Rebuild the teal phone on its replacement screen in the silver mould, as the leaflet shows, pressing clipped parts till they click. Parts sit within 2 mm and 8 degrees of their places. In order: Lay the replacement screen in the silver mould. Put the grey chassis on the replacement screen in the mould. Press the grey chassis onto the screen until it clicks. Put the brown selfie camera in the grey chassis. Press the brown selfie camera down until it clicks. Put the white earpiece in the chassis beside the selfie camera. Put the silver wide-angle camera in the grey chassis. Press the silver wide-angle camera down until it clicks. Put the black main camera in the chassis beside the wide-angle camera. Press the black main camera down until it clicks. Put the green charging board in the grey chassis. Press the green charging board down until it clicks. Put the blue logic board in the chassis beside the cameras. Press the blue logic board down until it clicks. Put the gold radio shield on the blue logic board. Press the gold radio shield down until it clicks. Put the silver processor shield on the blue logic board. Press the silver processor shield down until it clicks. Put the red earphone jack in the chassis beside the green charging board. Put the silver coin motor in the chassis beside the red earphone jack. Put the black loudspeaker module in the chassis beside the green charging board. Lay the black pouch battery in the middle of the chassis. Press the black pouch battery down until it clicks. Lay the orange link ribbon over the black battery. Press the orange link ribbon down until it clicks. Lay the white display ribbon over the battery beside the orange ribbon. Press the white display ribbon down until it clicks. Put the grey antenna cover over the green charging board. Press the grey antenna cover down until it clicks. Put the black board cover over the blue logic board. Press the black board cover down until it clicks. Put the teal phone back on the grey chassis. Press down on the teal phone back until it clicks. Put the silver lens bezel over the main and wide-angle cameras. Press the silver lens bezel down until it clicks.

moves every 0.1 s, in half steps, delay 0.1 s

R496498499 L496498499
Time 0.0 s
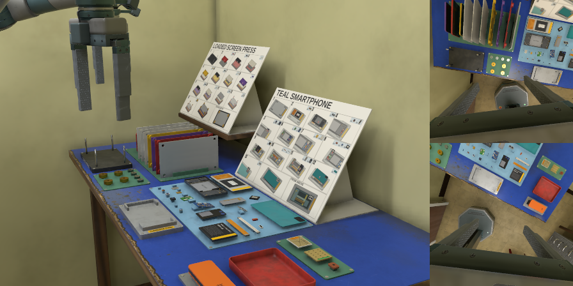C514 R448540476500600500568500427128e444470391 L427543601500600500568500427128e343489612

B501497497
B505489490
R499498498 B509477480
B514464470
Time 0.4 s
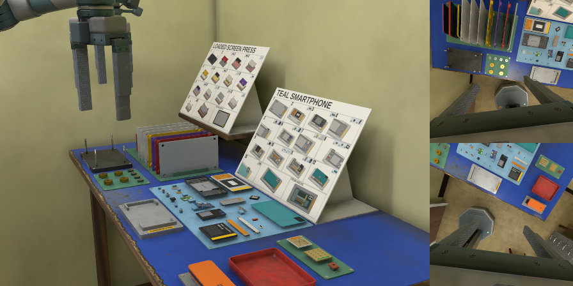C514 R451539472500600500566500425128e446470386 L433543597500600500566499425128e351489610

B517454461
B520446454
R501500496 B522440449
B523437446
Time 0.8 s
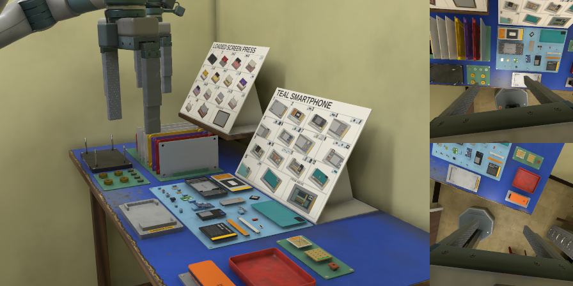C514 R471540444499600500556500417128e454470360 L469543570500600500557500418128e388489594

B523436446
B522438447
B521441450
B519448455
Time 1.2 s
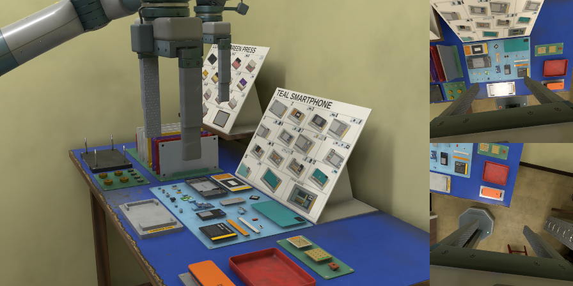C514 R489540407499600500543501410128e459470327 L506543532499600500543500410128e429489569

B517457462
L494498506 B513468471
B508479482
B503491492
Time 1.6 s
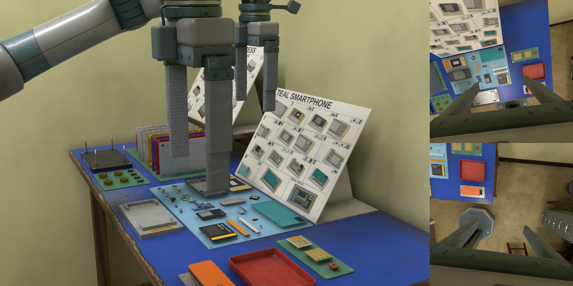C514 R496540386499600501535501407128e460469309 L524543509499600500536501407128e450489552

hold
hold
hold
L502500495
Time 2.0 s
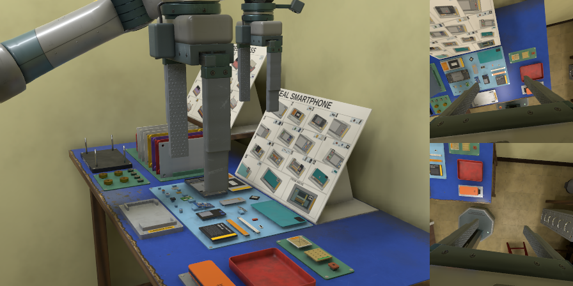C514 R495539386500600500535500406128e459470309 L524543509500600500535500406128e451489552

hold
hold
hold
hold
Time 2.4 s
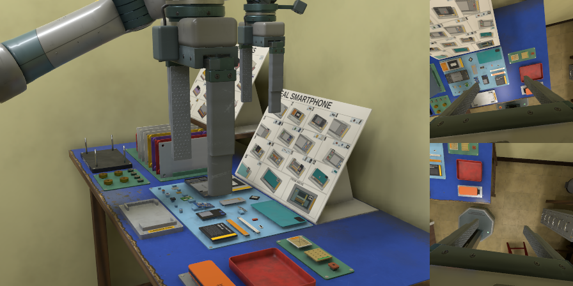C514 R496540385499600500535501406128e459470308 L524543508500600500535500406128e452489551

L486498509
L474498516
L449498530500498500500
L425498545500496500500
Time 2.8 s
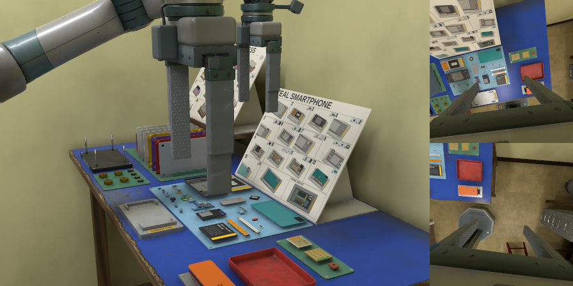C514 R496540385499600500535501406128e460470308 L522543510500600500535500406128e449489554

R496498501 L404498559
L392498567500494500500e416498588
L385498570
L383498571498494501500
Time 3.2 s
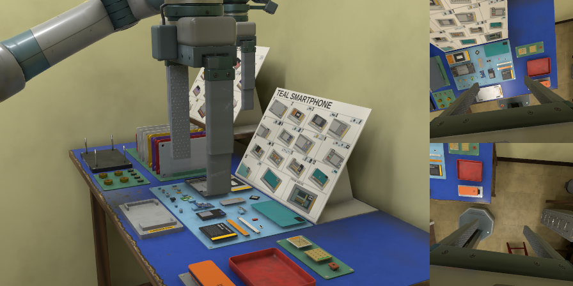C514 R496540385499600500535500406128e460470308 L507543520501600500538500407128e437488567

L381500571498494501500
L381498573
L387498571501494502500
L395498564e407510560
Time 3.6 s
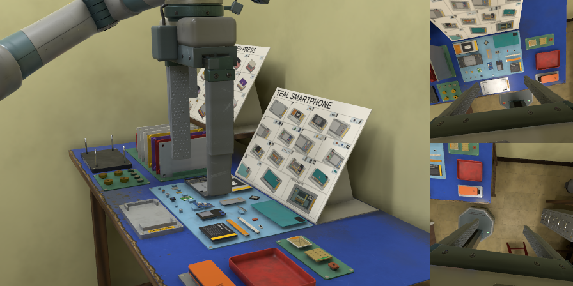C514 R496540385499600500535501406128e460470308 L490543530501600500540499408128e421490580

L409500555501496502500
L425500545501496502500
L442500533
L459500523
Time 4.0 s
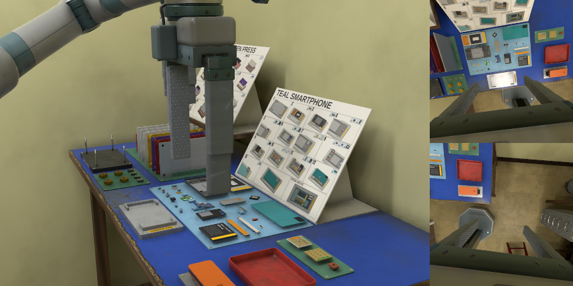C514 R496540385500600500535500406128e460470308 L477543538501600500542500409128e410492587

L475498513
L487498507
hold
hold
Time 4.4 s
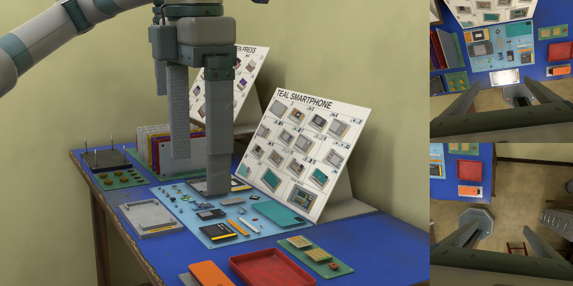C514 R496540385500600500535500406128e460470308 L474543540500600500543500409128e407492589

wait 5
L496498499
hold
hold
hold
hold
L503486508500504500500
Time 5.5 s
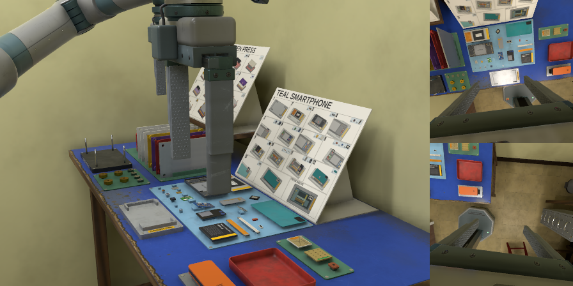C514 R496540385500600500535500406128e460470308 L474543540500600500543500409128e407492589

L510474518500512500500
L530468544500524500500
L548472572500536500460
L567480595500544500460e522516497
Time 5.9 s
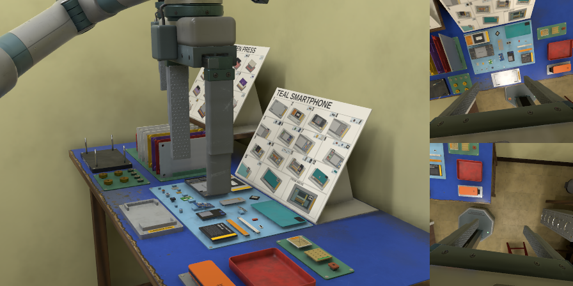C514 R496540385500600500535500406128e460470308 L478539545500600500534500406110e408492588

L577490611500550500463e530518494
L582496620500552500500e537516489
L583498622502554499500e545514484
L583500623502554499500e554516479
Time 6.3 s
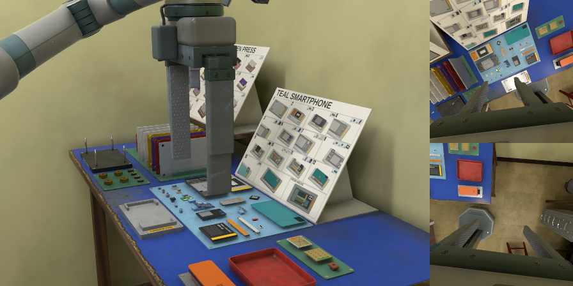C514 R496540385500600500535500406128e460470308 L490538562499600499508499400073e413495587

L583506622501556497500e559514475
L577532611501556497500
L568564599501556497500
L553598579504556499500
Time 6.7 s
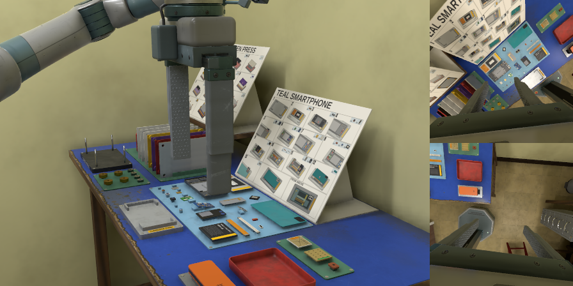C514 R496540385500600500535500406128e460470308 L502541579499600498479498402073e421498584

L540622560504556499500
L528636543504556499500e518570509
L519644531501556497500e507570513
L512646523501554497500
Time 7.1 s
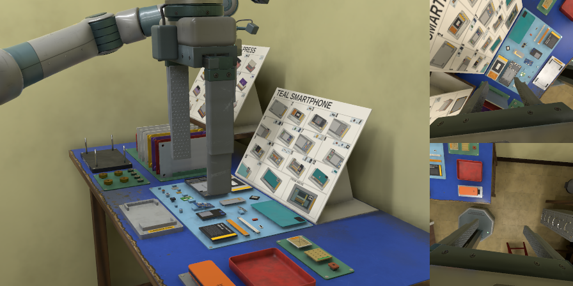C514 R496540385500600500535500406128e459470308 L508561587499600499451499413073e425508585

L510648516501554497500
L507648513501554497500
L505648509499554498500
L502642506500554500500e503570503
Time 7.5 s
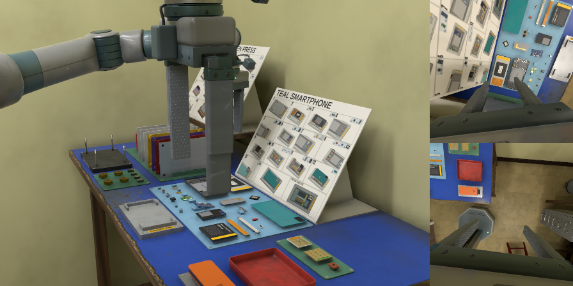C514 R496540385500600500535500406128e459470308 L510583590500600500428499430073e425519587

L499634504500550500500e504564501
L499616503502544499500e504554499
L498596501499536498500e506548500
L497574499499526498500
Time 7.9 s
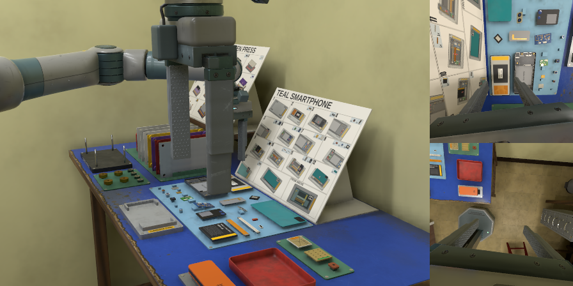C514 R496540385500600500535500406128e459470308 L510603590499600500413499450073e425528587

L497554499499518498500
L497534499
hold
hold
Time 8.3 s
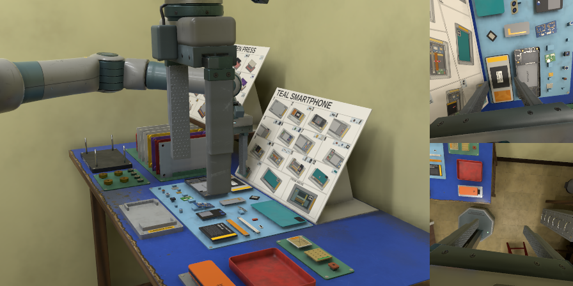C514 R496540385500600500535500406128e460470308 L510610590500600499410499457073e425532587

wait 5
L500502500
L503508501502502499500
hold
hold
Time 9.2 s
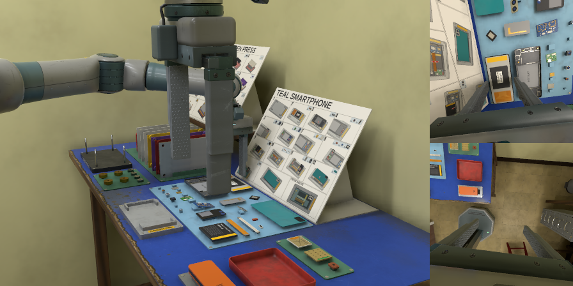C514 R496540385500600500535500406128e460470308 L510611590500600500409500457073e426532587

L500506500
L498510501
L497512499
L497512499
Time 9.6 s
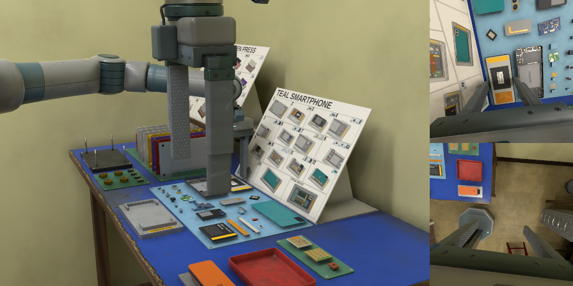C514 R496540385500600500535500406128e460470308 L511612590500600500409500458073e426533587

L497510499
L497508499
hold
hold
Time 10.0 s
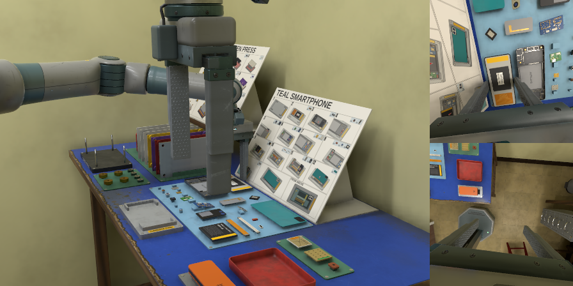C514 R496540385500600500535500406128e460470308 L511614590500600500409500458073e426534587

hold
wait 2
L498498501500500500497
L498498501500500500496
L498498501500500500497
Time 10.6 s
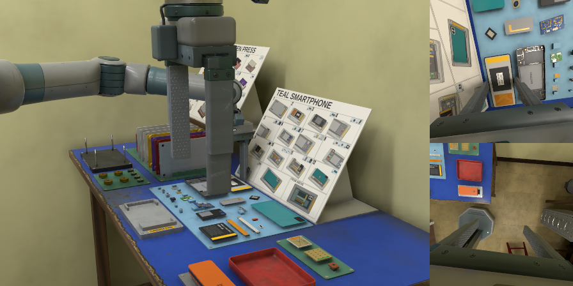C514 R496540385500600500535500406128e460470308 L511614590500600500409500458070e426534587

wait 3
L497484497
L492470490
L474456469
L451452445
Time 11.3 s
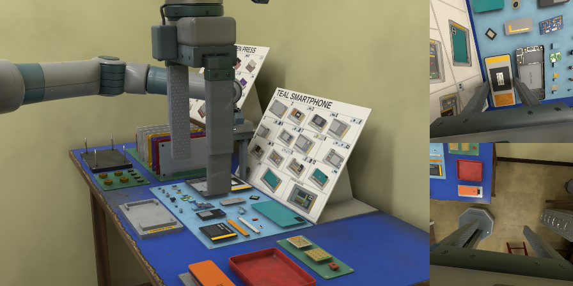C514 R496540386500600500535500406128e460470308 L510612590500600500409500458070e425533587

Re504498505 L430460421e445474530
L416472404e441480531
L406484395e444486528
L402494390e445494525
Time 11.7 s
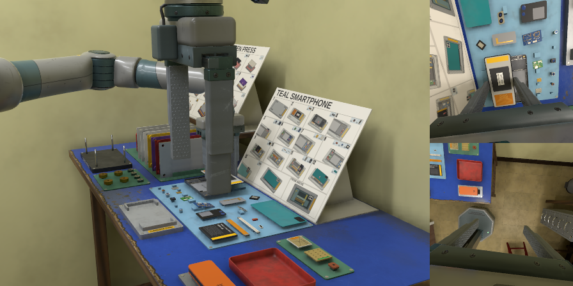C514 R496540385500600500535500406128e460470308 L501606578501600501409501458070e415529593

Re503494503 L402496388e452494521
L401498386
L401498386
L401498386
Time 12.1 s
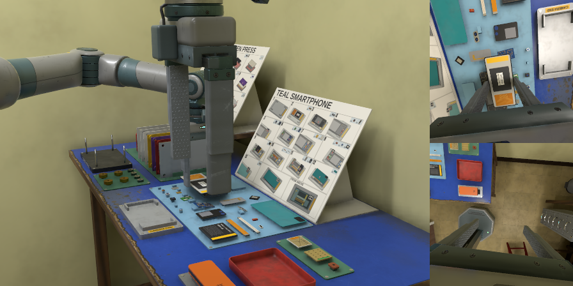C514 R496540385500600500535500406128e460469308 L486606562501600501409501458070e408528596

L401498386
Re501498504 L402500388e491500503
L405504391
L409508398
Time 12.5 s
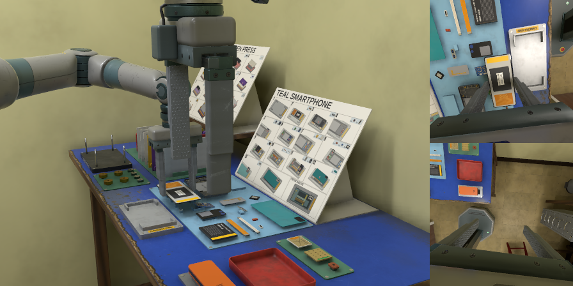C514 R496540385500600500535500406128e459469308 L472606545501600501409501458070e405528597

L423518413
L438526431
L458532453
L476530473
